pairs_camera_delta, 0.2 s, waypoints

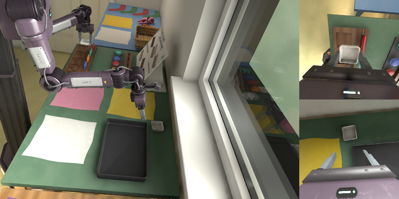R -30 59 1147, 14 78 61, 1 62 -79, 85. L -450 -413 1640, -16 78 61, 99 13 8, 59. Base. Camera 846, 16 -77 -61

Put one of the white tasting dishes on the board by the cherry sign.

R: position x=+0 y=+0 z=+0 | L: position x=-21 y=-12 z=+23 rotation rx=+0.1 ry=-0.8 rz=-0.6 grip=-4 | base forward=+0 left=+0 turn_left=+0.0
